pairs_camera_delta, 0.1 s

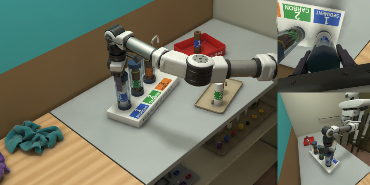R -71 -38 1656, 7 80 60, -16 60 -78, 63. Base. Camera 1949, -8 -80 -59

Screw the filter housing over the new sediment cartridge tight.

position x=+0 y=+0 z=+0 rotation rx=+0.2 ry=+1.4 rz=+1.0 grip=+14 | base forward=+0 left=+0 turn_left=+0.0
